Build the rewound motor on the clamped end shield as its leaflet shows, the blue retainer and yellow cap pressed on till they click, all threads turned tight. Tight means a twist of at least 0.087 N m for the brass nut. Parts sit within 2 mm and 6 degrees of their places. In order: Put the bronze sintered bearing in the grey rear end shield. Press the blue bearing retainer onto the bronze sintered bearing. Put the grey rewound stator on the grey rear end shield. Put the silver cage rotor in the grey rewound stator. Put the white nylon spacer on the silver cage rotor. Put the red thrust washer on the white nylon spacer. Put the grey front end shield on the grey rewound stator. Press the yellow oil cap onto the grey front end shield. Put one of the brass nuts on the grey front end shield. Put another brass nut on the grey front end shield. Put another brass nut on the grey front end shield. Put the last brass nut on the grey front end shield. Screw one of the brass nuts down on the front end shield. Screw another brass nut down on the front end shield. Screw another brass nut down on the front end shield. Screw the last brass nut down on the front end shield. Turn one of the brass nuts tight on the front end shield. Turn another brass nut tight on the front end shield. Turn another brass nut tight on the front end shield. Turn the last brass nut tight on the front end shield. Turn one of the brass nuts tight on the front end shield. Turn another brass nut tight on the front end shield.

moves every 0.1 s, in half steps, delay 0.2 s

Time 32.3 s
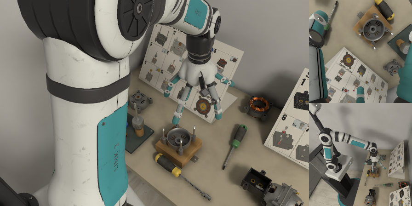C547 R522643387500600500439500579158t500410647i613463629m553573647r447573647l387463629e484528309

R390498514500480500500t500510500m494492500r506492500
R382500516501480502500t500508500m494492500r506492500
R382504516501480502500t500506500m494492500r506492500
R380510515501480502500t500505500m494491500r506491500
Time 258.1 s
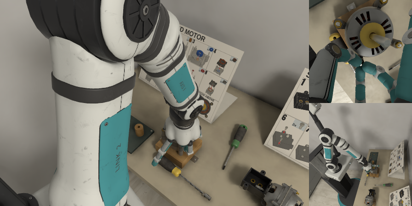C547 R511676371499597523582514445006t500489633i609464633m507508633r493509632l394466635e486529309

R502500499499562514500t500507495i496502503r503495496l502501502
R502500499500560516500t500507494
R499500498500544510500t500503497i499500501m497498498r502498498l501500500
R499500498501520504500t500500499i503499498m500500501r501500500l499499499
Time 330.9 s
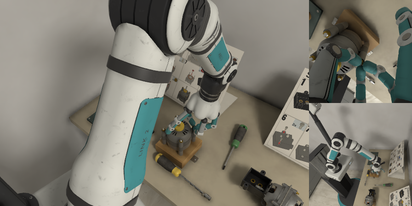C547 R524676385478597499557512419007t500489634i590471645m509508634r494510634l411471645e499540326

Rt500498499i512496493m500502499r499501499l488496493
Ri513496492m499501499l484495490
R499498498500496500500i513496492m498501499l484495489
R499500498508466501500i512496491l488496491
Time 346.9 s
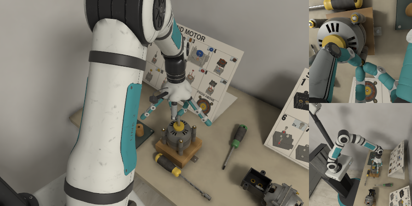C547 R510676397502597477522522595007t500489633i613463629m507510633r493509634l390464632e488545339

Rt500513488i496501503m493490491r508490489l501500500
Rt500514487i493502506m491489491r508489488l504501504
Rl506502505
Rt500515486i494502505m491488490r509488488l505502504
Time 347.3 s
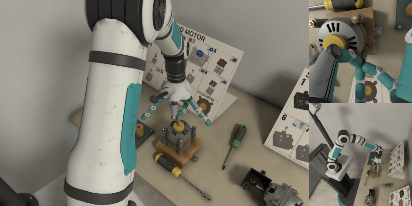C547 R510676397501597477522522595004t500491634i610464632m507509632r494507634l392465634e488545339

Rt500517484i494502505m490486488r511487486l504502503
Rt500519482i494502505m490485486r512486484l504501503
Rt500520480i494502504m489485485r512485483l504501502
Ri497501502l503501502
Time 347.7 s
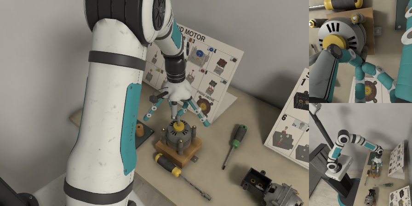C547 R510676397501597477522522595004t500491634i603466637m506509632r494507634l398467639e488545339

Ri498501501l502501501
Ri497501502l504501502
R499500496500510497500
R499500496501534492500i497501502l504501502
R499500496501554489500l504502502
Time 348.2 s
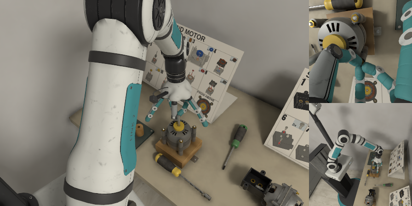C547 R510676397501597477522522595004t500491634i598468641m506509632r494507634l403468641e488545339

R500500497501562486500
R500500497501564486500m489484484r513485482l504501502
R500500497503562485500
R500502497503552487500
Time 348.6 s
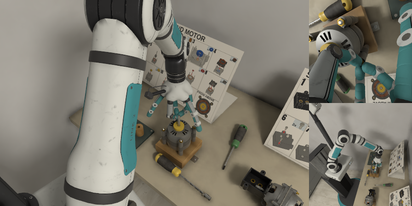C547 R510676397501597477555518582004t500491634i595469643m506509632r494507634l408470644e488545339

R499502498501530494500
R499502498500510497500
hold
hold
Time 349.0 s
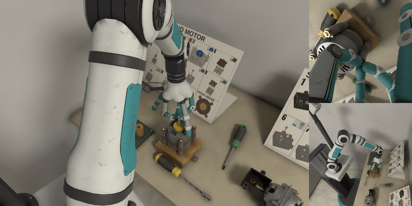C547 R510676397501597477581512557004t500491634i595469643m507508633r495508634l410470645e488545339

R500498497
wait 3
Rt500515486m490488488r508488488
Rt500505496m497496497r503496497
Rt500499500m500500501r500501500
Rm500501500
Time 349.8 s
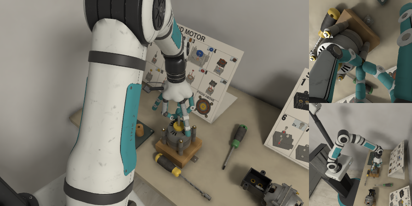C547 R510676397501597478582512556004t500490634i595469643m507508633r495508634l410470645e488545339

Rt500499500m501501500r499502500
Rt500498500m501502500
Rt500496500m502503500r498503500
Rt500496500r498503500
Rt500497499i507498495m500501499r498503499l491497495
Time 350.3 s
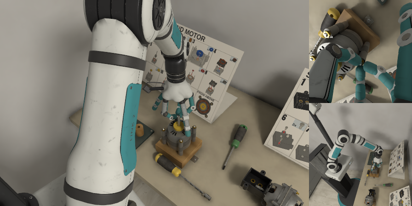C547 R510676397501597478582512556008t500488634i595469643m509510633r493509634l410470645e488545339

Rt500499499i512496491r499501499l487496492
R499498498500490503500t500501499i513496490m499500500r500500499l485496491
R499500498499456511500t500501499i510497492m499500500l487496491
R499502498500424518500i507498494l490497492
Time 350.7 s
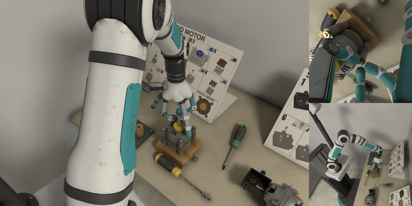C547 R510676397501597478581512557014t500485634i603466637m509511632r491512633l401468640e488545339

R500500497499410521500
R500498497500416518500t500502500m499498500r502498499l496499496
R500498497500452510500t500505500i502499499m497496500r503495499l497499497
R497498497500486503500t500505500m497496500
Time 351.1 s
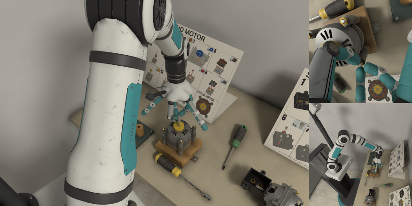C547 R510676397501597478536521591012t500486633i612464630m508511633r492512633l390464632e488546339

Rt500505500m499500500r503496500
Rt500501499m499499498r501500499
R500500497500500500500t500508493i499500501m495493494r505494494l499500499
R500500497t500512490i495502504m492490492r507491491l503501503
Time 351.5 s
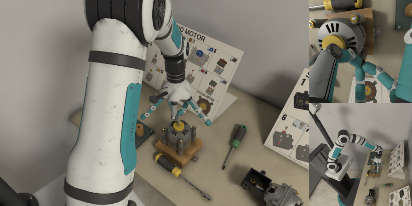C547 R510676397501597478522522595005t500491634i612464630m507509633r494508634l390464632e488545339

Rt500511491i492503507m493491493r506491492l506502505
Rt500512490i494502505m492490492r507490491l507502505
Rt500514487i494502505m491488489r509489489l506502504
Rt500516485i494502505m490487487r510487487l506502504
Rt500518483m489486486r511486485l507502504
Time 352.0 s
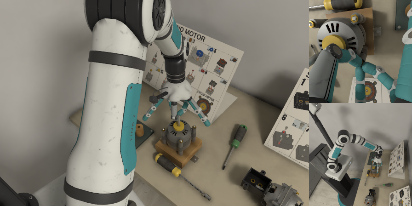C547 R510676397501597478522522595005t500491633i606466636m507509633r494508633l396466637e488545339

Rt500519481m488484484r511485483l507502504
Rl507502504
Rl506502503
R500500497500506497500l505502503
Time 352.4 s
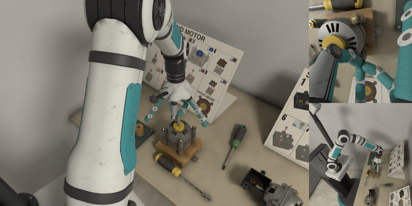C547 R510676397501597478522522595005t500491634i600468640m507509633r494508633l404469641e488545339

R500500497501530494500
R500500497501552489500
R500500497501560486500
R500500497501562486500
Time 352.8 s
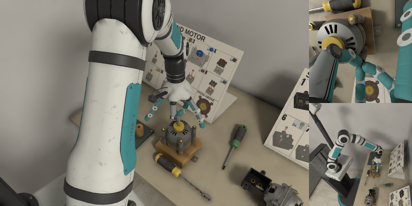C547 R510676397501597477532521592005t500490634i600468640m507509633r494508633l410471645e488546339

R500500497501564486500
R499500498501558486500t500520480m485486483r509484485
R499500498501534492500
hold
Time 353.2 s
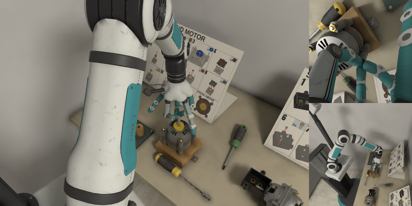C547 R510676397501597477572515568005t500490634i600468640m509507633r496509633l410471645e488545339

R499500498502502499500
hold
Rm483487483r507483485
R500498497
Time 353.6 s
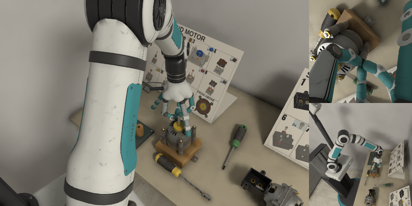C547 R510676397501597477581512557005t500490634i600468640m509507633r496509633l410471645e488545339

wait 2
Rm483487482r506482484
Rt500517484m487488486r507486488
Rt500507494m494496495r502494496
Rt500499500m500500501r500501500
Rm500501500
Rt500499500m501501500
Rt500498500m501502500r499502500
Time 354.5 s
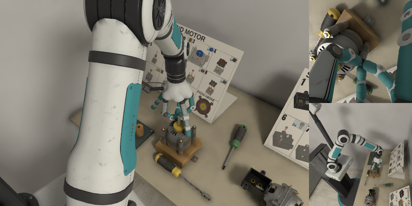C547 R510676397501597478582512557005t500490634i600468640m509507633r496509633l410471645e488545339

Rt500496500m502503500r498503500
Rt500496500r498503500
Ri506498496m499502500l490496494
Rt500500499i509497493r498500500l487495492
R499498498500496500500i509497493m498501499l487496492
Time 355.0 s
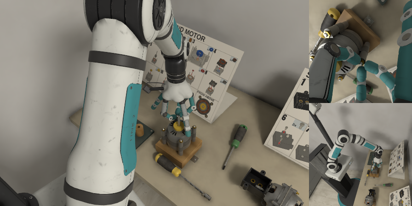C547 R510676397501597478582512557012t500486634i600468640m511510634r494512633l410471645e488545339

R499500498499464508500t500501499i507498494m498501499r499499499l488496491
R499500498498428517500l489497491
R500500497499412521500i504499496m499500500l492497493
R500498497499412521500t500502499i504498496m499499500r500499500l495498496
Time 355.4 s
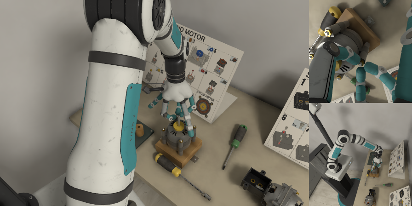C547 R510676397501597477574514566013t500486633i608465634m509511633r492512633l396466636e488545339

R500498497500444513500t500506499m497496500r502496500
R499498498500480503500m497496500
Rt500505500m500500499r503496500
R500498497500500500500t500499500m500500499r503496500
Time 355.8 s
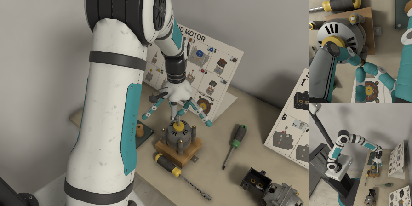C547 R510676397501598478524521595009t500488632i610464632m508511633r492510633l387463629e488545339

Rt500504497m497496497r502497497
Rt500511490i500501500m493490492r506492491l503501502
Rt500518484i497501503m489486487r509487486l506502505
Rt500516485i494502505m490487488r509488487l506502505
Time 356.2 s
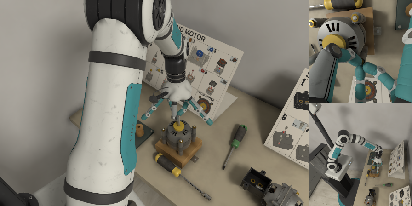C547 R510676397501597478522522595005t500490633i611464631m507509632r494508633l387463629e488545339

Rt500515486i494502505m491488489r509489488l506502505
Rt500517484i494502504m490486487r510487486l506502505
Rt500515486i495502504m491488489r509489488l506502505
Rt500517484i496501503m490486487r510487486l506502504
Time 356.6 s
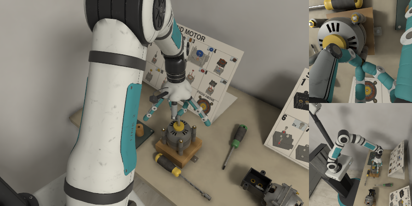C547 R510676397501597478522522595005t500490633i604466637m507509633r494508633l395466635e488545339

Rt500519482i495501503m489485485r511486484l506502504
Rt500519481i499500501m488484484l506502504
R497500497500504500500l506502503
R497500497501524494500i499501500
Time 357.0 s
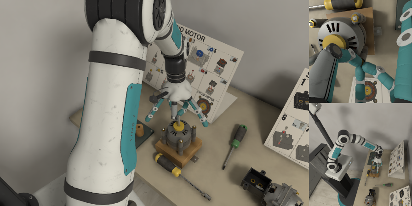C547 R510676397501597477522522595005t500490634i598468641m507509633r494508633l402468641e488545339

R499500496501548489500i499501500l503501501
R497500497501560486500i498501501l504501502
R497500497501562486500i495501502r510485484
R499500498501562486500
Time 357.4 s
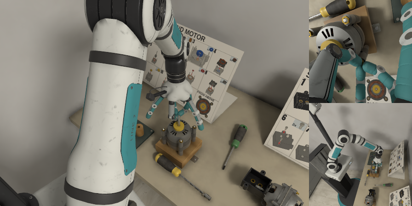C547 R510676397501597477546519587005t500490634i597469641m508508633r495508633l408470643e488545339

R499500498501560486500i495501503r509485484
R499500498502540490500i496502502
hold
hold
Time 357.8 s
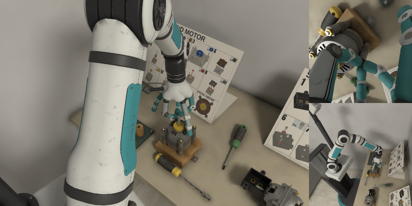C547 R510676397501597477580513559005t500490634i592470644m509507633r496509633l411471645e488545339

R500498497m484487483r507484485
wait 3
Rt501518483m487487485r507486487
Rt500509493m493494494r503493495
Rt500499500m499500500r500499500
Rm500501500r500501500
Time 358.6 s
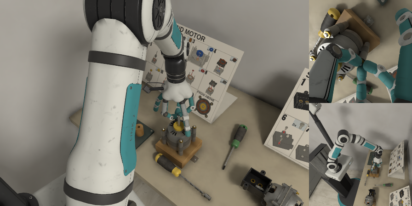C547 R510676397501598478581512557005t500490634i589471645m510507633r496509633l411471645e488545338

Rt500499500m501501500r499501500
Rt500498500m501502500r499502500
Rt500497500m501502500r499502500
Rt500497500i508497496m500503500r498502500l492498496
Rt500498499i515495491m499502499r498501499l487496492
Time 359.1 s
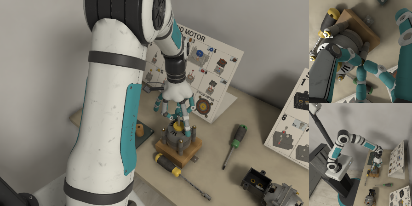C547 R510676397501598478582512557008t500488634i589471645m510508633r495510633l411471645e488545338

Ri516495490m498502500r498500500l482495488
R499498498500498500500t500500499i514495490r498500500l487496491
R499500498499472506500i509497493l490497493
R499500498499434514500i506498495m499500500l494498495
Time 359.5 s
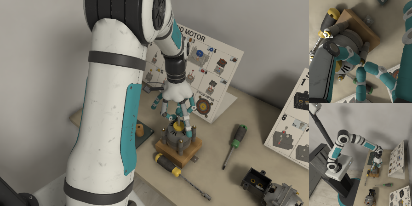C547 R510676397501598478582512557012t500486633i602467638m510511633r493511633l399467638e488545338

R499500498498414520500i504499497
R500498497498410523500t500501500m499499500r500499500l498499498
R500498497500436516500t500504500m497496500r503496500
R500498497499474506500t500505500m497496500
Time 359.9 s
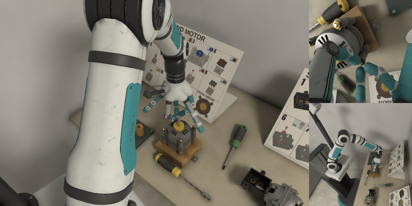C547 R510676397502597478550519585012t500486633i612464630m508511633r492511633l389464630e488545339

Rt500505500i501499499m500499499r503496500
R500500497500500500500t500501499r504495500
Rt500505496i500500499m496495496r503496496l501500501
R499500496t500511490i497501502m492490492r506491490l504501504
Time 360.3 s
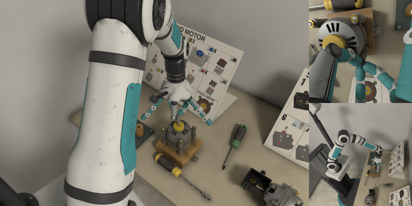C547 R510676397501597477522522595006t500490633i612464630m507510634r494508634l388463630e488545339

Rt500517485i494502505m489486487r509488485l506502505
Rt500518483i494502505m489486485r510486484l506502505
Rt500519482i494502505m488485484r511485483l506502505
Ri494502505l506502505
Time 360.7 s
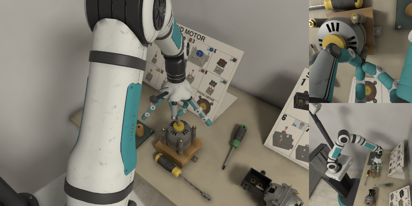C547 R510676397501597478522522595004t500490633i609465632m507508632r494508633l391464633e488545339

Ri494502504l506502505
Rt500518482i494502504m489485485
Ri494502504
Ri493502504
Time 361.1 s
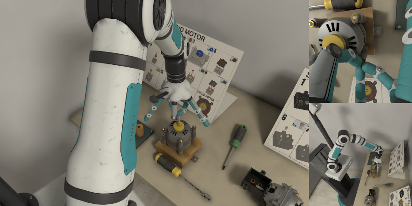C547 R510676397501597478522522595004t500490633i602467638m507508632r494508633l398467639e488545339

Ri493502504
R499500496501520494500
R499500496501546489500i496501502
R499500496501558489500
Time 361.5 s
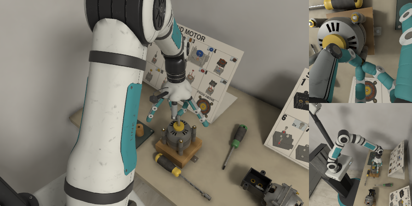C547 R510676397501597478522522595004t500490633i594469643m507508632r494508633l400467640e488545339

R497500497501562486500
R497500497501564486500
R497500497501562486500
R497500497501544489500t500519481i499501500m486486484r508484484
